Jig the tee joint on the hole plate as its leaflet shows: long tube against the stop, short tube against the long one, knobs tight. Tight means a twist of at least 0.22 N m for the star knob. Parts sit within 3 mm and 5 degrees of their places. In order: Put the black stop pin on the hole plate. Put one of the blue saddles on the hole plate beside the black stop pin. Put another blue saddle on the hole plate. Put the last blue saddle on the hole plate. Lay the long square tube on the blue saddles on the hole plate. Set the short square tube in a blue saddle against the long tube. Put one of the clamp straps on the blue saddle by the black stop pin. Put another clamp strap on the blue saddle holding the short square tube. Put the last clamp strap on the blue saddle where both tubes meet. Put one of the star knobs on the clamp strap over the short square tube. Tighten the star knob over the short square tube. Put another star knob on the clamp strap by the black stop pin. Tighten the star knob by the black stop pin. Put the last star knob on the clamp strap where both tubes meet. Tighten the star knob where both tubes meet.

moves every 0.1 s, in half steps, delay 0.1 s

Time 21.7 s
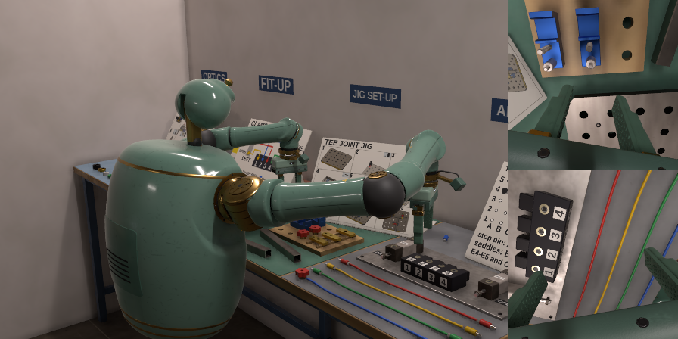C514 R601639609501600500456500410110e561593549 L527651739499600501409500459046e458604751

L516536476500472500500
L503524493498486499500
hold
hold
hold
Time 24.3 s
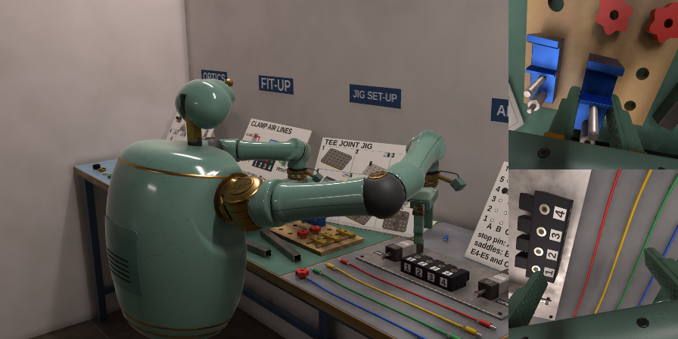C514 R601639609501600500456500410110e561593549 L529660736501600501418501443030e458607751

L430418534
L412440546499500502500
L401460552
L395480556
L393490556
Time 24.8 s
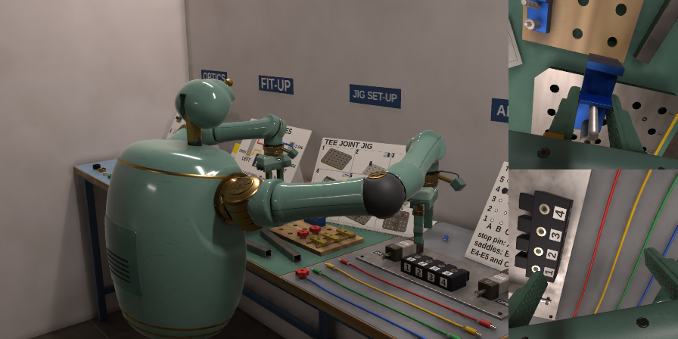C514 R601639609500600500456500410110e561593549 L506646747501600501418501443030e435600759

L391496555
L392500553
L393510556
L398522553
L412546546
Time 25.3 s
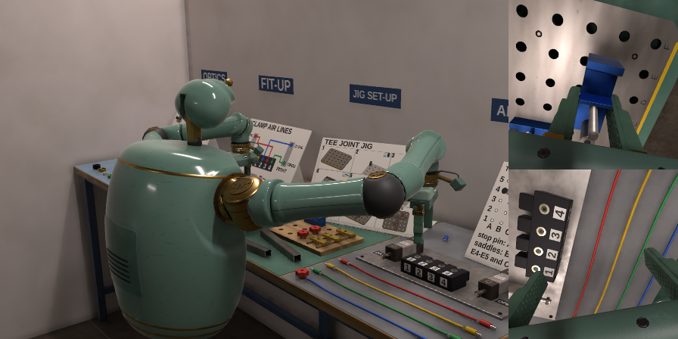C514 R601639609501600500456500410110e561593549 L479648761501600501418501443030e407603759

L432566535
L460564518
L482548508
L496524500
hold
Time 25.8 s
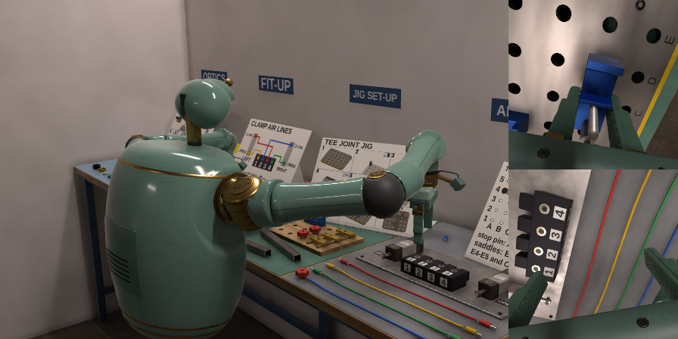C514 R601639609501600500456500410110e561593549 L469662766500600500418500443030e398608757

hold
hold
L498502499
L498506499500498500500
L498508499
L499506497
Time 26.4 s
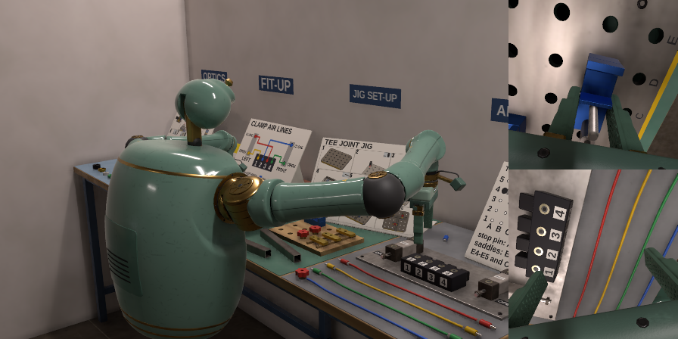C514 R601639609501600500456500410110e561593549 L469663766500600501418500443030e397608757

L499508497
L498512499
L500514500
L500512500
hold
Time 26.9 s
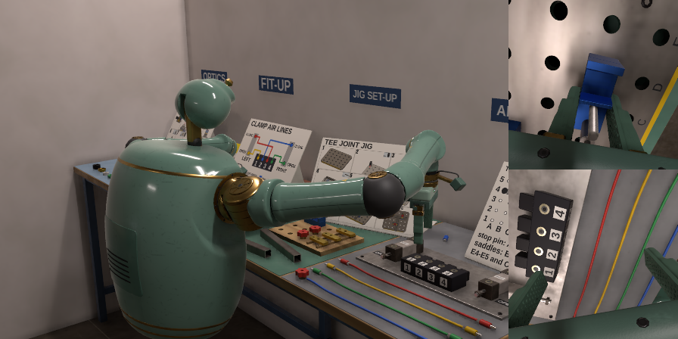C514 R601639609501600500456500410110e561593549 L469666766500600501418500443030e397609757

L498500499
hold
hold
L498502499500500500513
hold
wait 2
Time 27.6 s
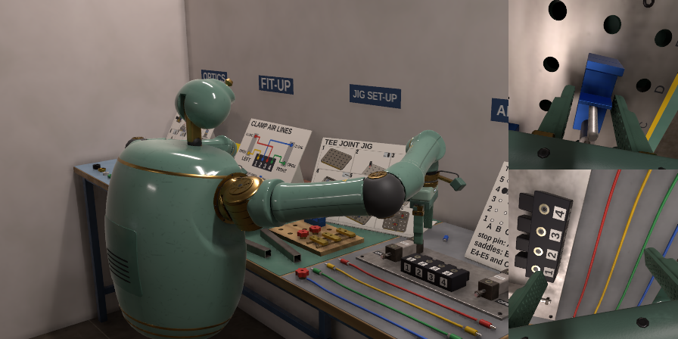C514 R601639609501600500456500410110e561593549 L469667766500600501418500443043e397610757

hold
hold
L500478500
L503452499
L513426495
L531412489
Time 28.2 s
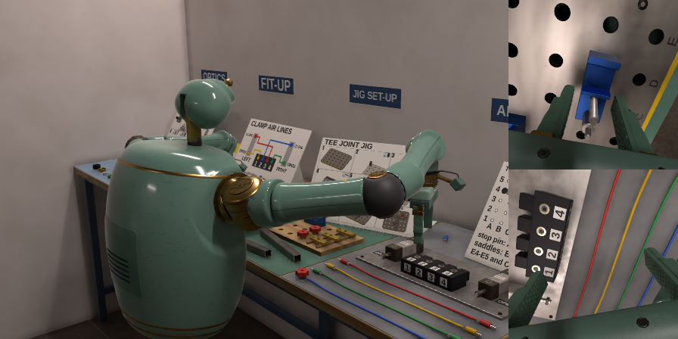C514 R600639609501600500456500410110e561593549 L470658765500600501418501443043e398607757

L562424480
L592446471
L609472465
L615488463500502500503
L615498461
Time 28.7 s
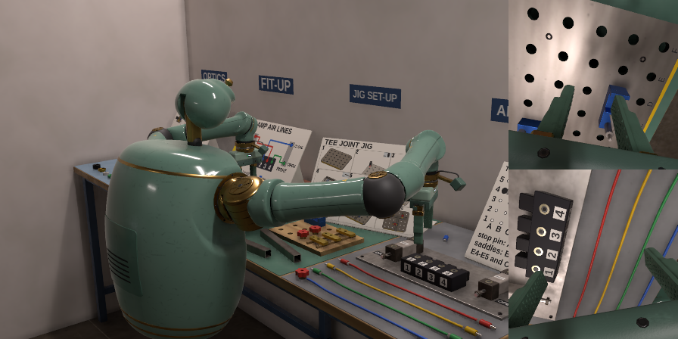C514 R601639609501600500456500410110e561593549 L493646758500600500418500443046e422602761

L615500461
L615500461
L615500461
L615502461
L615508463
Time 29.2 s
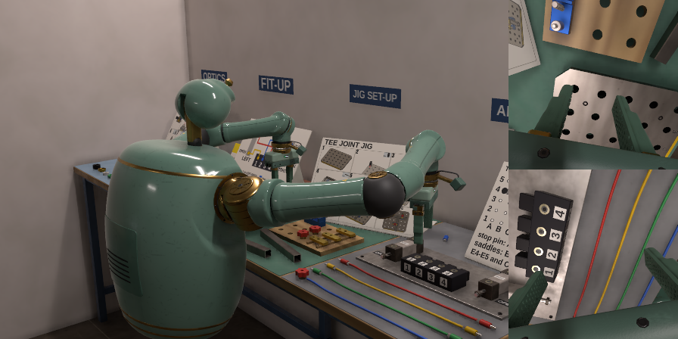C514 R601639609501600500456500410110e561593549 L524646748499600500418499443046e453601753

L605528465
L587546471
L555554481
L525548493
L504528500
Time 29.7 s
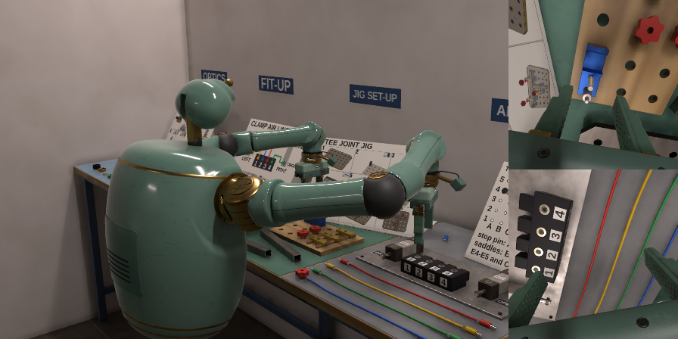C514 R601639609501600500456500410110e561593549 L543656742499600500418500443046e471607742

L499510502
hold
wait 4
L500500500
hold
L498500499
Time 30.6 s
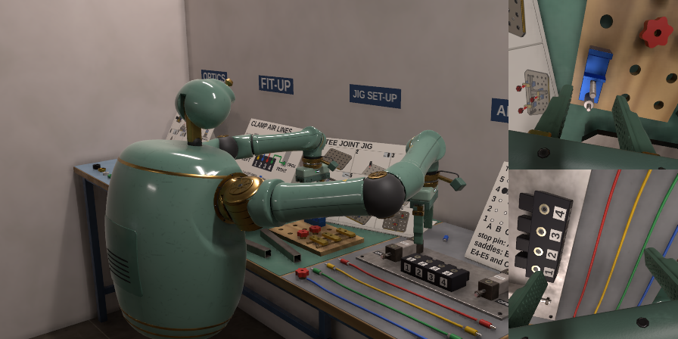C514 R601639609501600500456500410110e561593549 L543658743500600501418500443046e471608742

hold
hold
L500514500
L499532502
L497552501
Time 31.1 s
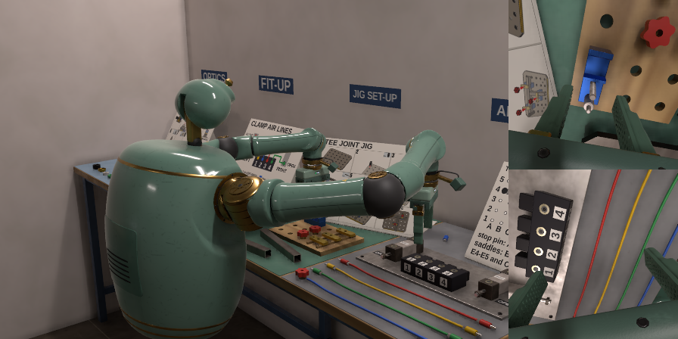C514 R601639609501600500456500410110e561593549 L543661743500600501418500443046e471610742

L497560501
L498554499
L499538497500498500500
L498522499
L500512500500500500500
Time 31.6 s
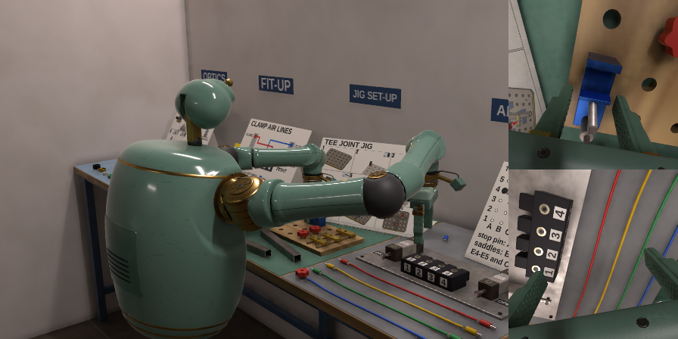C514 R601639609501600500456500410110e561593549 L543673743500600500418500443046e471617741

hold
hold
hold
L498498499500500500460
L498498499500500500460
L498498499500500500463
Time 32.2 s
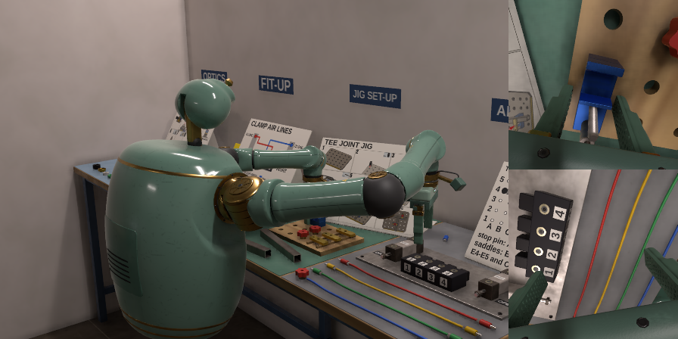C514 R601639609501600500456500410110e561593549 L543674743500600500418500443030e471617741

hold
hold
hold
L498476499500504500500
L497450501500512500500
L491418507500538500500
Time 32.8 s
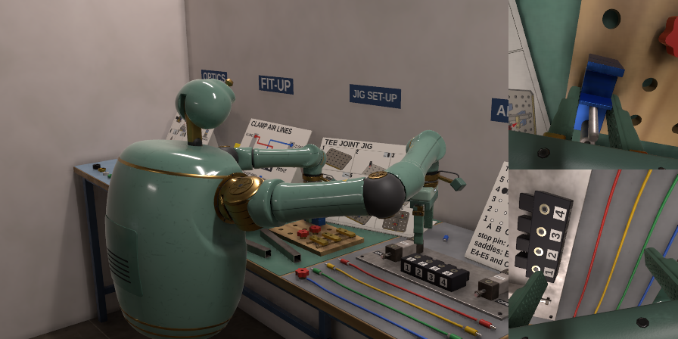C514 R601639609501600500456500410110e561593549 L543669743500600501416500446030e471615742

L479398513500562500500
L459398526500574500500
L437414543500578500500
L416442558500582500500
L404470567499582502500
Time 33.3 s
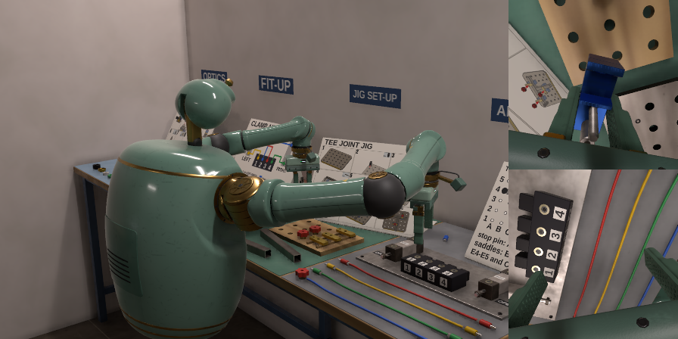C514 R601639609501600500456500410110e561593549 L530647751501600501400501508030e459607750

L398496569499582502500
L402516566499580502500
L414546558500578500500
L434566544500574500500
L461566527500556500500
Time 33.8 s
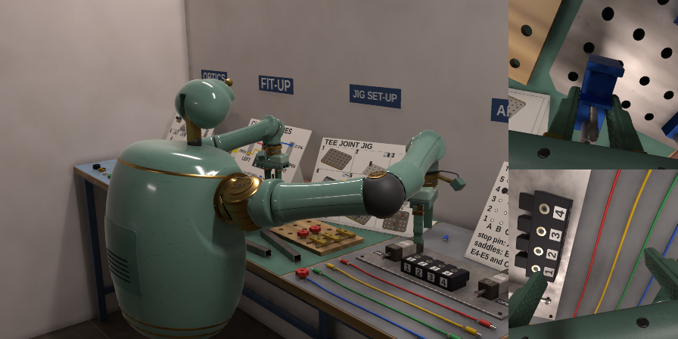C514 R600639609501600500456500410110e561593549 L508655767500600501430500572030e438618758

L483552510500534500500
L496528500502516501500
hold
hold
hold
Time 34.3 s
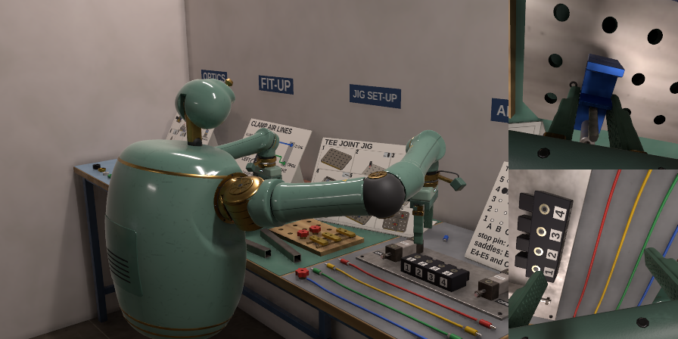C514 R601639609501600500456500410110e561593549 L506662768500600501443499582030e436624757

L498502499497500501500
L498506499
L498506499
L500504500
L500508500
L498512499
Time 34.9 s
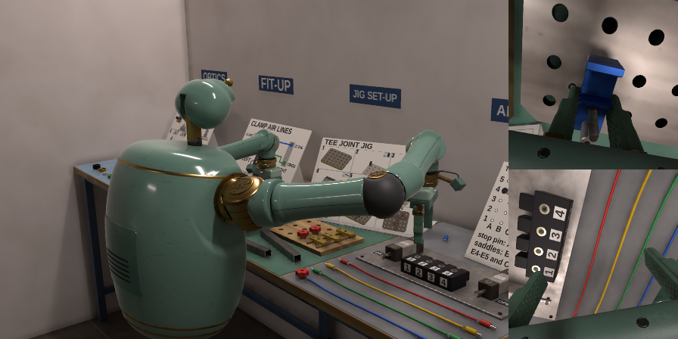C514 R601639609501600500456500410110e561593549 L506664768499600500443500582030e436625757

L498512499
L498510499
L498506499
hold
hold
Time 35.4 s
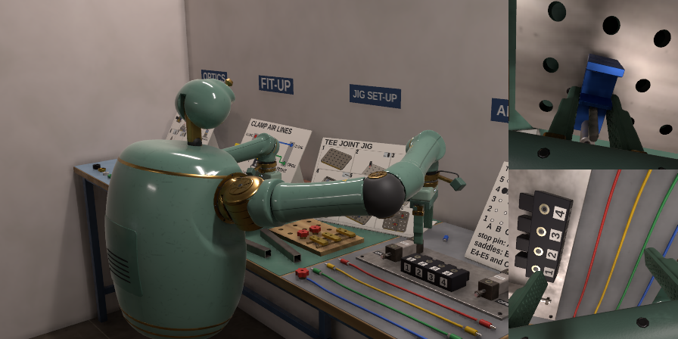C514 R601639609501600500456500410110e561593549 L505667768500600500443500582030e436626756

L498502499500500500513
hold
hold
hold
hold
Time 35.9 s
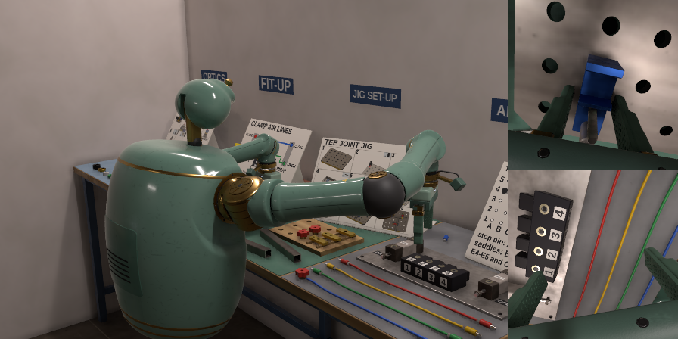C514 R601639609501600500456500410110e561593549 L505667768500600500443500582043e435626756

hold
L500478500
L500456500
L500434500
L500424496500498500500
L498430484499490502500
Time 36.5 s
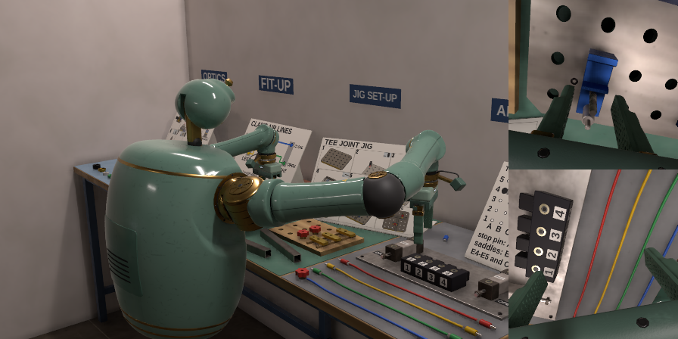C514 R601639609501600500456500410110e561593549 L505657768500600500443500582043e436622757

L497442466499476502500
L495468433500452500500
L493492402500430500500
L488506387500420500500
L489510385500418500500
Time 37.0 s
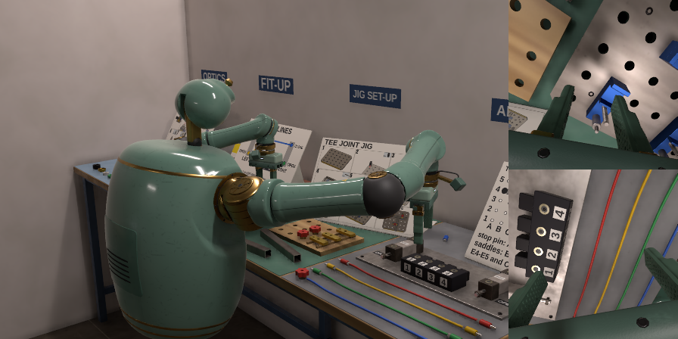C514 R601639609501600500456500410110e561593549 L504648749500600501411500547043e435609759

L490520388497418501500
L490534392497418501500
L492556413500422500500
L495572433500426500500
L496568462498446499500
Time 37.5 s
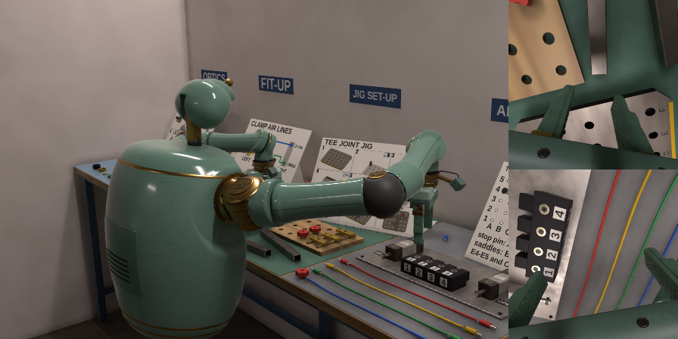C514 R601639609501600500456500410110e561593549 L503660725500600502403500476043e439608758

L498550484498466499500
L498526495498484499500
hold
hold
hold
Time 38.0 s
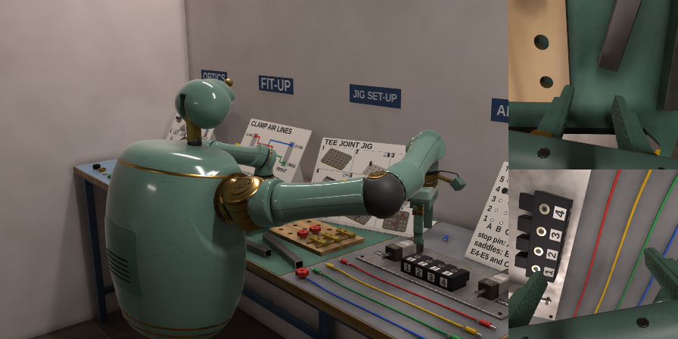C514 R601639609501600500456500410110e561593549 L502667723500600501408500461043e440611758

L506500481
L512502460
L518502436
L521502422500502500500
L523502417
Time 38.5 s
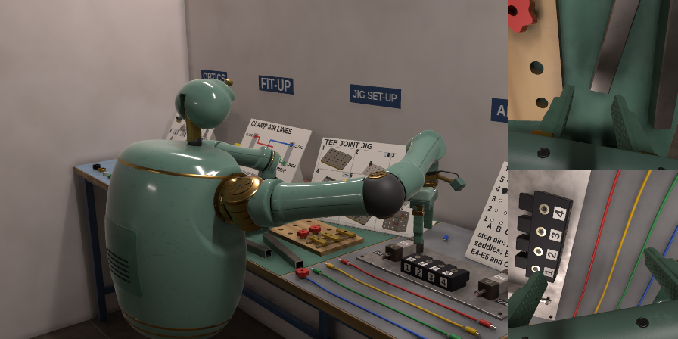C514 R601639609501600500456500410110e561593549 L506667711500600501408500462043e449611755

L525504417
L526504416498502499500
L523506418
L521514428498502499500e555516460
L517526442
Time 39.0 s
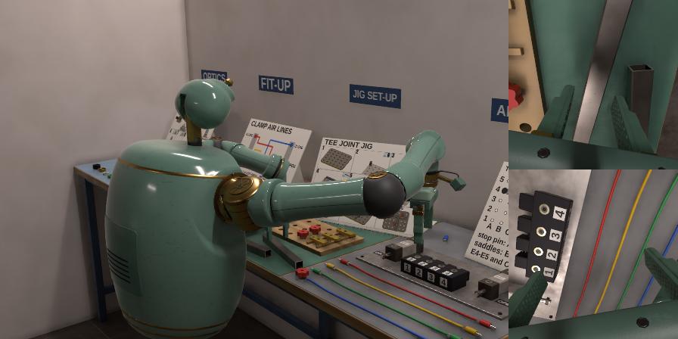C514 R601639609501600500456500410110e561593549 L513669690500600501407500463043e467611745

L509538467
L500540489
L498528499
L497514501
L500504500
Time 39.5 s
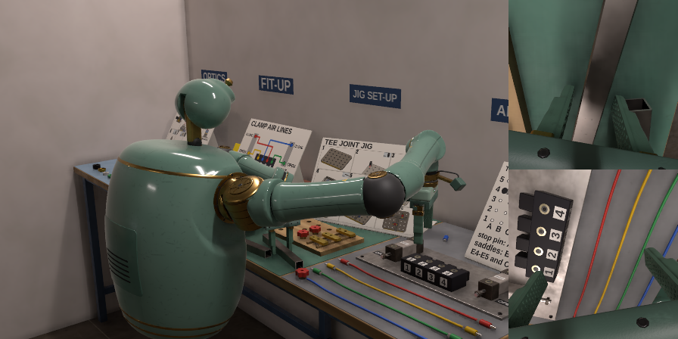C514 R601639609501600500456500410110e561593549 L514677686500600500407500463043e469617742

hold
hold
L498500499500500500460
L498500499500500500460
L498498499500500500475
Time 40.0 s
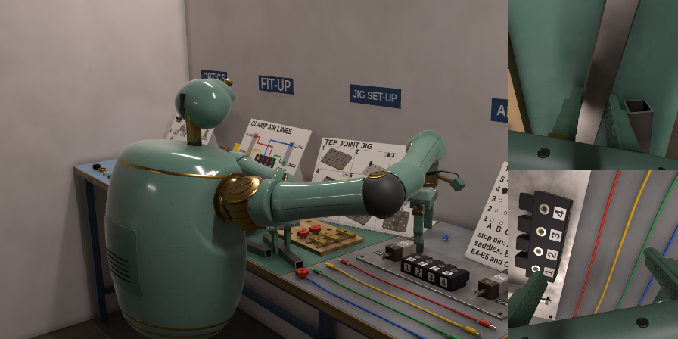C514 R601639609501600500456500410110e561593549 L514678686500600500407500463025e469617742

hold
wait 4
L500476500
L499450502
L497416512500498500500
L494396526502496501500
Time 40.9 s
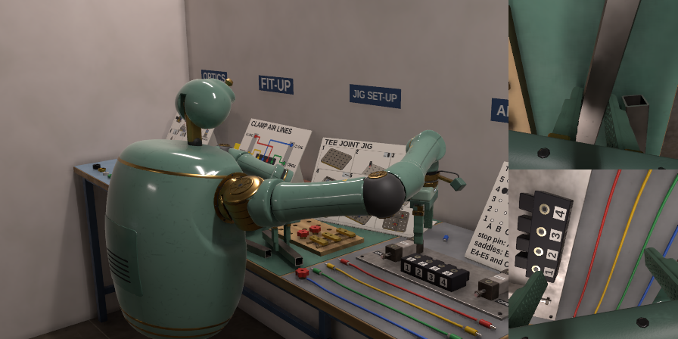C514 R601639609501600500456500410110e561593549 L514671686500600500407500463025e469610743

L489398554502492501500
L482416581500492500500e436448541
L477442605500492500500e420478547
L474464617500492500500
L473482623500492500500
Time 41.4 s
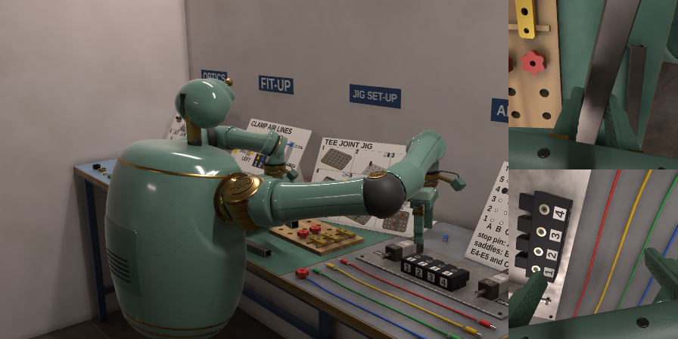C514 R601639609501600500456500410110e561593549 L510650705500600500409501458025e452599753

L472492622502492501500
L471496624502492501500
L473496625502492501500
L472496627502490501500
L471498624502490501500
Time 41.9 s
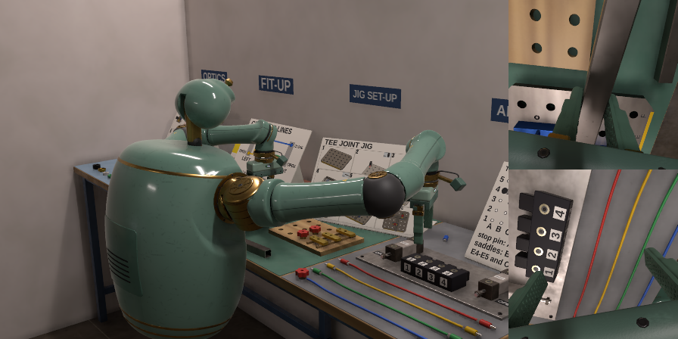C514 R601639609501600500456500410110e561593549 L502649737500600500413500451025e432602760

L471498624502492501500
L471500624503492499500
L473508619503492499500
L475522609502492501500
L482532575502494501500
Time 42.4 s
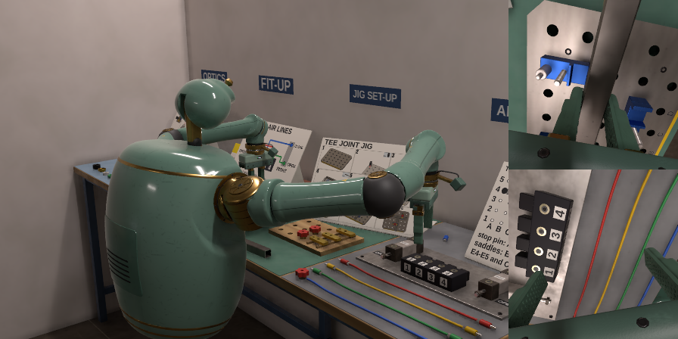C514 R601639609501600500456500410110e561593549 L495650769500600500416500445025e424605761

L489538537
L495524511503498499500
hold
hold
L494500504
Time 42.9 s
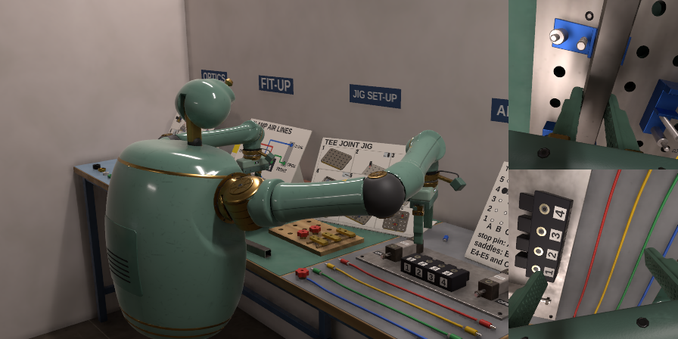C514 R601639609501600500456500410110e561593549 L493656776500600501418500443025e423608761

L491502505498498499500
L492502503
L496504500
L498504499
L498504499
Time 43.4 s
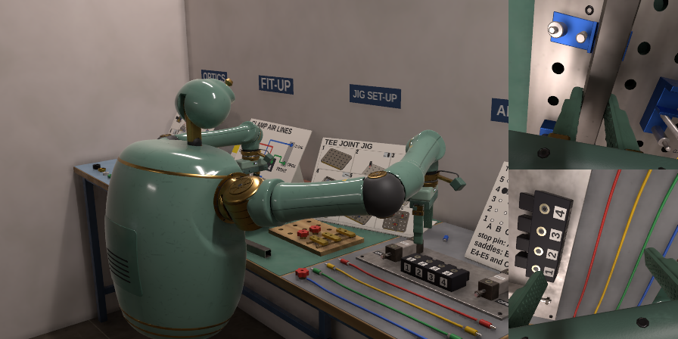C514 R601639609501600500456500410110e561593549 L492658777500600500418500442025e422609761

L498508499
L498510499
L501512498
L500510500
L497506501
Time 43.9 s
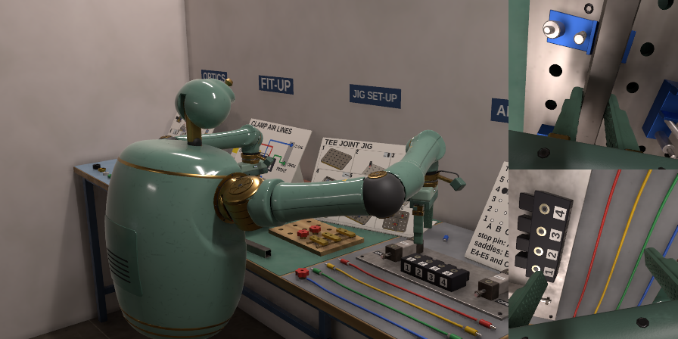C514 R601639609501600500456500410110e561593549 L492661777500600500418500443025e422611760

L494500504
hold
L497498503
hold
hold
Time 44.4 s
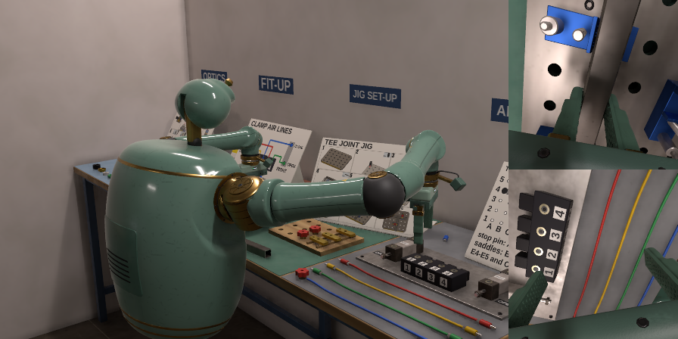C514 R601639609501600500456500410110e561593549 L491662778500600500418500442025e421611760

hold
L498500499500500500513
hold
hold
hold
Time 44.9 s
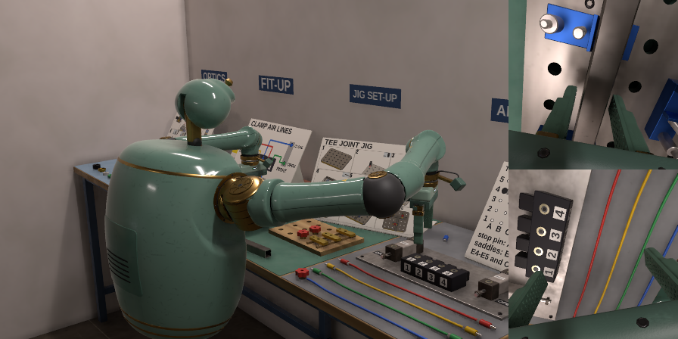C514 R601639609501600500456500410110e561593549 L491662778500600500418500442038e421611760

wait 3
L500476500
L498452495
L495440465
L488446430500498500500
L482466402
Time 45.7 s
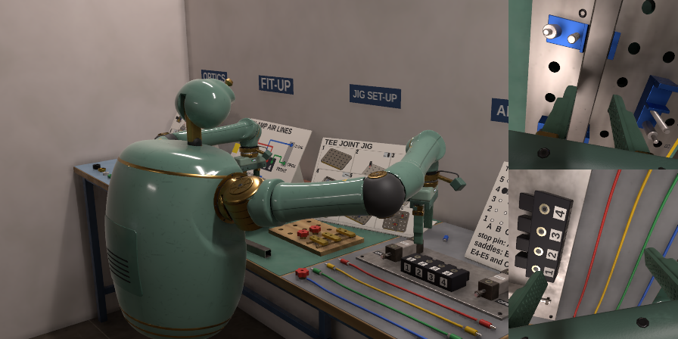C514 R601639609501600500456500410110e561593549 L490651771500600500418500442038e419606761

L478486385500496500500
L478498374
L479500372499496502503
L479500372497496501500
L477502372497496501500
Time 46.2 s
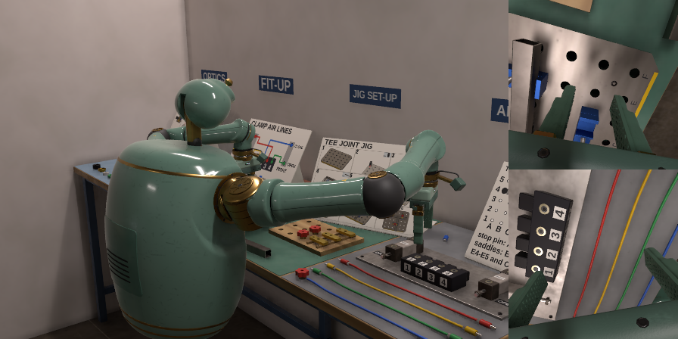C514 R601639609501600500456500410110e561593549 L485650739501600502420502439041e416603760

L478510374
L478522379499496502500
L481548393
L485570414497496501500
L491570449
